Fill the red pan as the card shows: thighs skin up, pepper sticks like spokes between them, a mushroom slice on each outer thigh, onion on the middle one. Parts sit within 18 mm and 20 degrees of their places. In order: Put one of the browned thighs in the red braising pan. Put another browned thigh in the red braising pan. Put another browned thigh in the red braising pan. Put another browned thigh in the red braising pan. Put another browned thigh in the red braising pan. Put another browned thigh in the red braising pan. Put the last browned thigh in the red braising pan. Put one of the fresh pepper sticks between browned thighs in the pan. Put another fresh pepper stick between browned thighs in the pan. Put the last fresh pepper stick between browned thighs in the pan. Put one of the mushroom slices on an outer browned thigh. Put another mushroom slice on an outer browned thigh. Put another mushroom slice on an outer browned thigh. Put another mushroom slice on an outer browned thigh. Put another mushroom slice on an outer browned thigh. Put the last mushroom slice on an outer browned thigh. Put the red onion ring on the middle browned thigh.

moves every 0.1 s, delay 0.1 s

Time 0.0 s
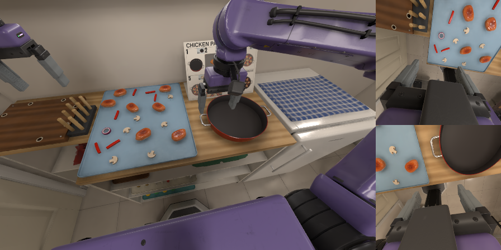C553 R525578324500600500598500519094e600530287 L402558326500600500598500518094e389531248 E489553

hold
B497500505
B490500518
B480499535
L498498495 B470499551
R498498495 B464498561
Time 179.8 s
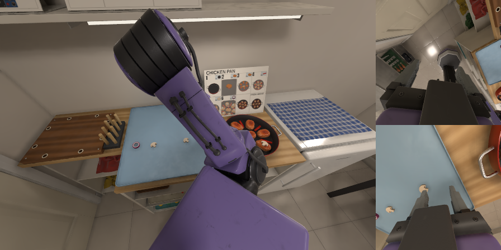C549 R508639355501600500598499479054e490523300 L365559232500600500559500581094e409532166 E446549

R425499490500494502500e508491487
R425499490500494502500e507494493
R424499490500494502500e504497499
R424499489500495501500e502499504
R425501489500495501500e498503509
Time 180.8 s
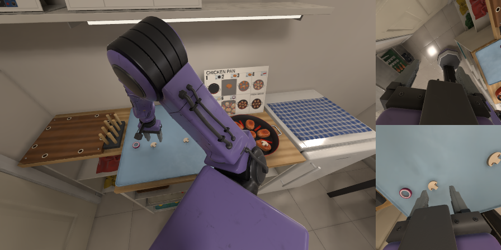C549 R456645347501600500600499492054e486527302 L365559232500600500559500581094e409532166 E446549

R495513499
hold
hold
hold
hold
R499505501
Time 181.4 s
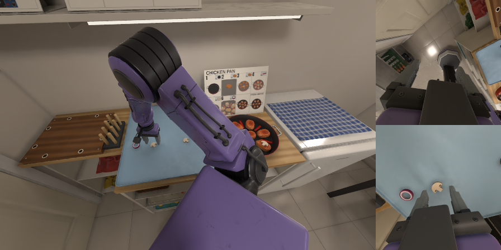C549 R454649347500600500600500492054e485528304 L365559232500600500559500581094e409532166 E446549

R499510501
R499516501
R500518500
R500516500
R500512500
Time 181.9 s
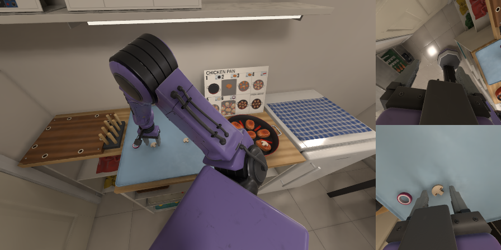C549 R454654347500600500600500492054e483531306 L365559232500600500559500581094e409532166 E446549

R500507500
R500504500
R500502500
hold
hold
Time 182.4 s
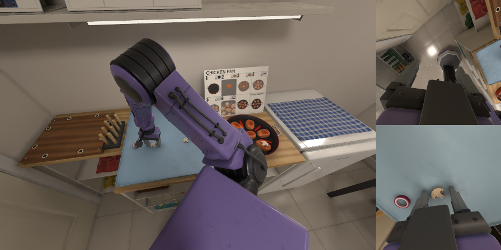C549 R454656347500600500600500492054e482533308 L365559232500600500559500581094e409532166 E446549

R500500500500500500473
hold
hold
hold
R500499500
R500493500500500500496
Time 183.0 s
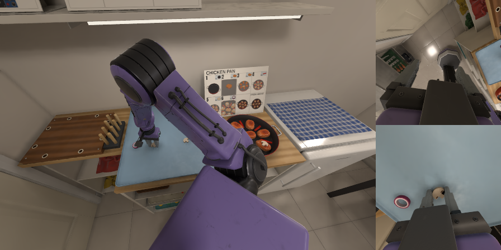C549 R454656347500600500600500492030e482533308 L365559232500600500559500581094e409532166 E446549

R501485500
R504470501500499500500
R511459503500497500500
R527457507500491500500
R545464511500484499500
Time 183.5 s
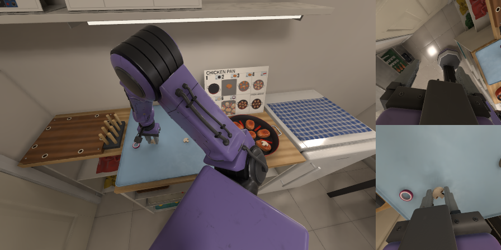C549 R457645348499600501600501495030e488525304 L365559232500600500559500581094e409532166 E446549

R559478515499479499500
R567489517499476499500
R570497518499475499500
R571500518500475499500
R571501518500474500500
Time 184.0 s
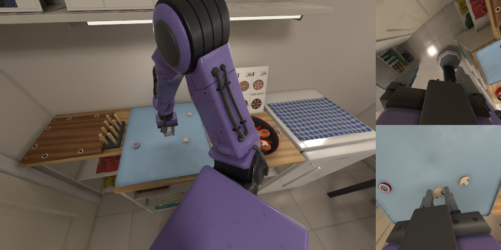C549 R483639355499600500596501527030e506517310 L365559232500600500559500581094e409532166 E446549

R572501517500474500500
R572501517500474500500
R572501517501474499500
R572501518501475499500
R572501518501475499500e539501508
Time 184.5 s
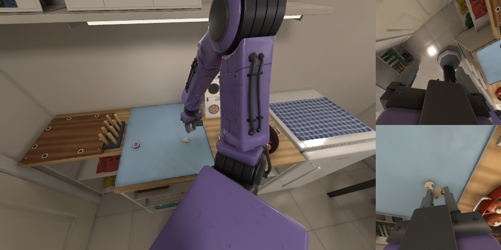C549 R511639362499600500581501559030e527515317 L365559232500600500559500581094e409532166 E446549

R572501518500475499500e530503507
R572501518500474499500e523504506
R572501519500474498500e522505507
R573500519501474499500e520506509
R573500519501474499500e518508510
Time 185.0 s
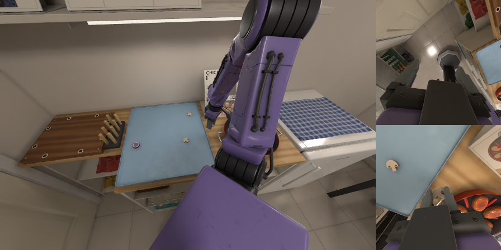C549 R540639369499600499555501584030e540516320 L365559232500600500559500581094e409532166 E446549

R573500518501475499500e516510512
R573500518501475499500e517512515
R571501518501475499500e517514516
R564504517500477499500e516516518
R554508514500481499500e513517519
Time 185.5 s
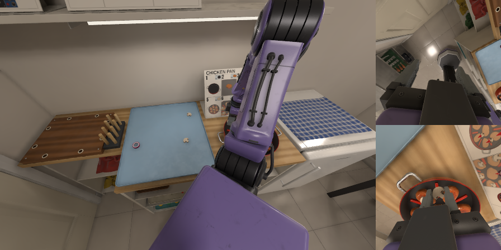C549 R566639376499600500526500597030e546520324 L365559232500600500559500581094e409532166 E446549

R538511510500487499500e507515517
R523512506e503512514
R510509503501497499500
hold
R501501500
